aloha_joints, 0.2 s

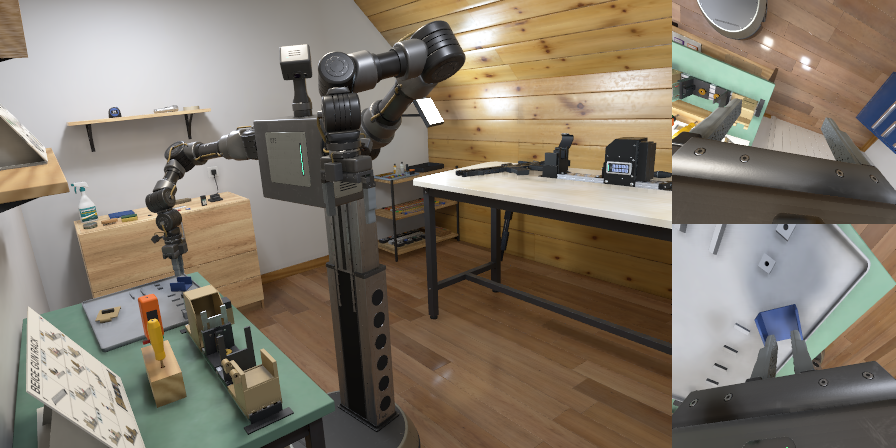R joints 80 70 -117 109 -56 -14 -5, 363 -479 923, 0 0 -100, -76 -65 0, 20. L joints -4 124 9 119 -75 31 127, 353 513 1282, 0 0 -100, 0 100 0, 110. Torso joints 895. Base. Camera 995 1217 1527, -62 -73 -27, -74 67 -9
[-0.071, 2.159, 0.158, 2.082, -1.314, 0.538, 2.222, 1.00, 1.401, 1.227, -2.048, 1.902, -0.977, -0.245, -0.095, 0.18, 0.895, 0.000, 0.000, 0.000]

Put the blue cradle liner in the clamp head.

[-0.072, 2.159, 0.159, 2.082, -1.314, 0.538, 2.223, 1.00, 1.398, 1.225, -2.048, 1.900, -0.973, -0.246, -0.096, 0.18, 0.895, 0.000, 0.000, 0.000]
